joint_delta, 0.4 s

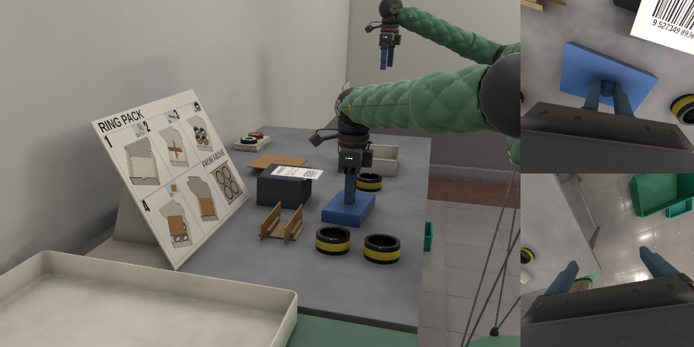R joints 46 75 -27 113 -92 113 -149, 626 -552 249, 0 0 -100, 0 -100 0, 110. L joints 98 84 -112 136 80 -79 62, 494 406 41, 0 0 -100, 14 -99 0, 23. Torso joints 604. Base. Camera 200 1559 457, 39 -87 -29, -91 -41 1

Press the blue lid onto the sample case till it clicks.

L520505532507539464500492 B500500500
